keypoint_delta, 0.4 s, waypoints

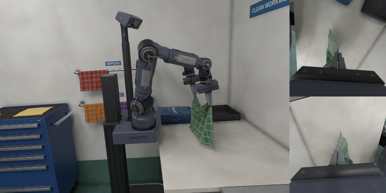R 349 297 1052, 19 98 8, -98 19 4, 2. L 336 299 1340, 20 98 -8, 96 -18 20, 2. Base. Camera 1420, -1 22 98, 100 7 0

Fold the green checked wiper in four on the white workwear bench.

R494493490499499498508498498 L513491505498501494506500502 B500500500
